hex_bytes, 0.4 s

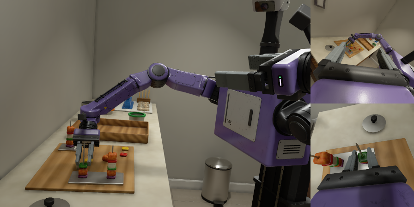R -222 401 917, 9 63 -77, -99 1 -11, 30. L 164 22 527, -59 9 80, 74 -33 59, 94. Base. Camera 481, 2 19 98, 100 -8 0

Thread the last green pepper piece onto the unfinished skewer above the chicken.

7F37F78098087FA80175C800800800800800800000800800800
